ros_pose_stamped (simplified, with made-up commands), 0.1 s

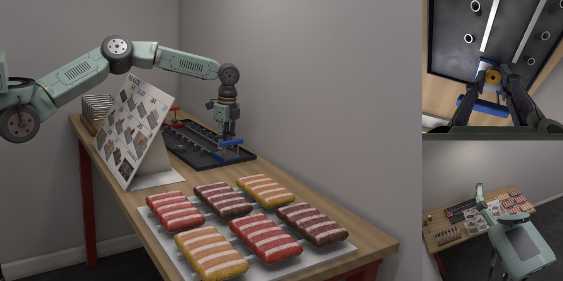R 874 -29 46, 0 0 -100, 90 43 0, 27. Base. Camera 272 -1135 505, 42 84 -34, 90 -43 5
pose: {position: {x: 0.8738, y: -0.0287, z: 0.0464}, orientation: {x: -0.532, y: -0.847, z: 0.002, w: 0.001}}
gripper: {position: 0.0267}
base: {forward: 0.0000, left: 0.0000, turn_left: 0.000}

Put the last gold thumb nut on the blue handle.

pose: {position: {x: 0.8738, y: -0.0287, z: 0.0414}, orientation: {x: -0.532, y: -0.847, z: 0.002, w: 0.001}}
gripper: {position: 0.0009}
